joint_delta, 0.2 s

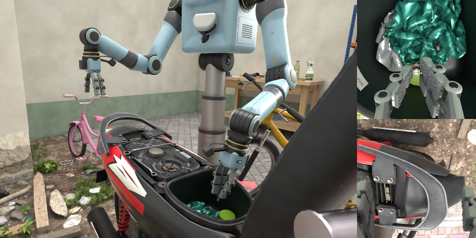R joints 29 0 86 0 -114 0, 515 -241 926, 0 0 -100, 0 -100 0, 104. L joints 2 18 73 29 -65 149, 397 354 679, 18 -14 -97, -38 -92 6, 10. Torso joints 536. Camera 946 731 1057, -68 -70 -22, -72 69 3

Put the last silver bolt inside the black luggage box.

R500500499500500500500 L553467356485584451490
